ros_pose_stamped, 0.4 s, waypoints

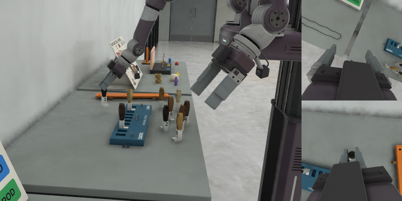R 631 -130 124, 62 22 -76, 34 -94 0, 22. L 251 486 277, 60 15 -79, 26 -97 1, 94. Base. Camera 327 1191 474, 7 -95 -29, -100 -8 3
right_pose: {position: {x: 0.6308, y: -0.1299, z: 0.1237}, orientation: {x: -0.923, y: -0.160, z: -0.344, w: 0.059}}
right_gripper: {position: 0.0221}
left_pose: {position: {x: 0.2506, y: 0.4856, z: 0.2771}, orientation: {x: -0.937, y: -0.125, z: -0.325, w: 0.037}}
left_gripper: {position: 0.0940}
base: {forward: 0.0000, left: 0.0000, turn_left: 0.000}

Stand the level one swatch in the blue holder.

right_pose: {position: {x: 0.5820, y: -0.0039, z: 0.2007}, orientation: {x: -0.883, y: -0.313, z: -0.328, w: 0.119}}
right_gripper: {position: 0.0121}
left_pose: {position: {x: 0.2500, y: 0.4860, z: 0.2772}, orientation: {x: -0.936, y: -0.124, z: -0.326, w: 0.037}}
base: {forward: 0.0000, left: -0.0001, turn_left: 0.000}
